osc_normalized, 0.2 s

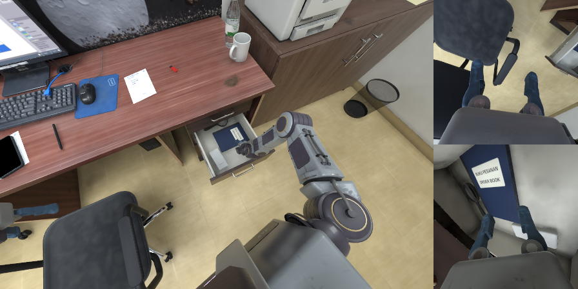R 394 -332 452, 57 -11 -81, -80 15 -58, 41. L 432 346 883, 0 0 -100, 0 -100 0, 72. Base. Camera 206 -33 1271, 31 -22 -93, -58 -81 0

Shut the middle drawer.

[-0.096, 0.088, 0.245, -0.008, -0.020, -0.001, 0.86, 0.000, 0.000, 0.000, 0.000, 0.000, 0.000, -1.00, 0.000, 0.000, 0.000]
